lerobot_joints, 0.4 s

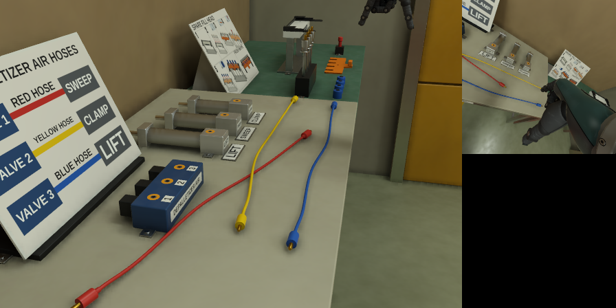R joints -9 135 28 116 109 -54 48, 481 -205 1137, 0 0 -100, 100 0 0, 72, tips 15 -12 123, 15 105 124, 6 44 74, -10 41 67, -21 39 60. Torso joints 622. Base. Camera 183 1021 1332, 47 -78 -41, -86 -51 -1
{"j1.pos": -8.6, "j2.pos": 135.3, "j3.pos": 27.5, "j4.pos": 116.2, "j5.pos": 109.1, "j6.pos": -54.3, "j7.pos": 48.3, "grip.pos": 75, "thumb_x.pos": 15.1, "thumb_y.pos": -12.3, "thumb_z.pos": 123.0, "index_x.pos": 15.4, "index_y.pos": 105.5, "index_z.pos": 123.8, "middle_x.pos": 5.7, "middle_y.pos": 43.5, "middle_z.pos": 74.2, "ring_x.pos": -9.8, "ring_y.pos": 40.5, "ring_z.pos": 66.5, "little_x.pos": -21.0, "little_y.pos": 38.7, "little_z.pos": 60.1, "t1.pos": 622.1, "forward.pos": 0.0, "left.pos": 0.0, "turn_left.pos": 0.0}

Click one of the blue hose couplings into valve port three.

{"j1.pos": -8.9, "j2.pos": 135.8, "j3.pos": 27.8, "j4.pos": 116.2, "j5.pos": 109.2, "j6.pos": -54.2, "j7.pos": 48.5, "grip.pos": 75, "thumb_x.pos": 14.9, "thumb_y.pos": -12.0, "thumb_z.pos": 123.1, "index_x.pos": 15.7, "index_y.pos": 105.6, "index_z.pos": 124.2, "middle_x.pos": 5.7, "middle_y.pos": 43.5, "middle_z.pos": 74.0, "ring_x.pos": -9.8, "ring_y.pos": 40.6, "ring_z.pos": 66.2, "little_x.pos": -20.6, "little_y.pos": 38.9, "little_z.pos": 60.0, "t1.pos": 622.1, "forward.pos": 2.3, "left.pos": 60.9, "turn_left.pos": 3.6}
